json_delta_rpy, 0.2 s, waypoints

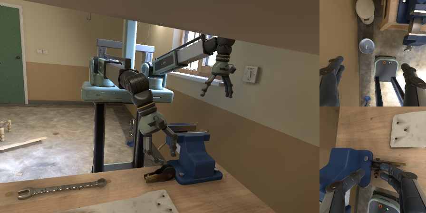R 810 -25 72, 29 38 -88, 15 -93 -35, 34, tips 0 -26 146, 12 24 147, -12 24 147. L 596 300 246, 0 0 -100, 0 -100 0, 126, tips 0 75 145, 12 -74 147, -12 -74 147. Camera 1295 -257 357, -90 36 -23, 35 93 10

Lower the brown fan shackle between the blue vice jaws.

{"right": {"position": {"x": -0.6, "y": 1.4, "z": -21.2}, "rotation": {"roll": -3.1, "pitch": -0.4, "yaw": 1.5}, "thumb": {"thumb_x": 0.0, "thumb_y": 0.1, "thumb_z": 0.3}, "index": {"index_x": 0.0, "index_y": 0.4, "index_z": -0.1}, "middle": {"middle_x": 0.0, "middle_y": 0.4, "middle_z": -0.1}}, "left": {"position": {"x": -0.5, "y": -0.2, "z": 0.0}}}
